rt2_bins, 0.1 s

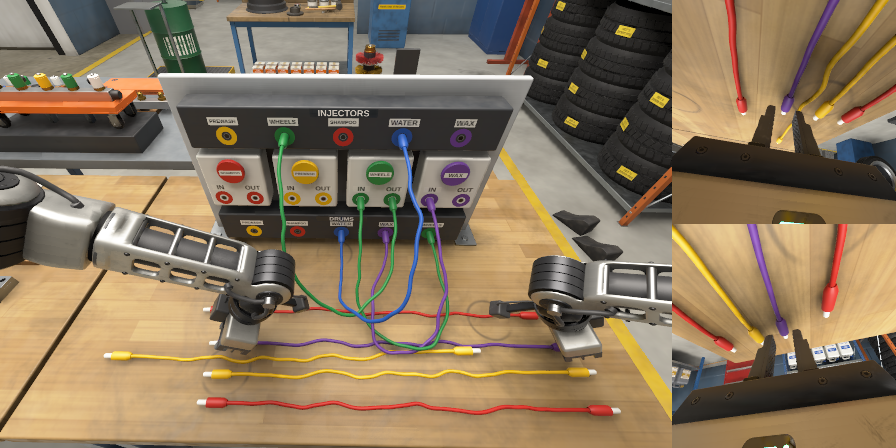R 338 -405 36, -2 -53 -85, 100 -3 0, 25. L 349 197 35, -1 53 -85, -100 -3 0, 25. Base. Head 0 46. Camera 121 0 554, 70 0 -72, 0 -100 0

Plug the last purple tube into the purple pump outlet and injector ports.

0 129 127 123 128 128 128 197 127 127 123 128 128 128 196 128 128 128 128 128
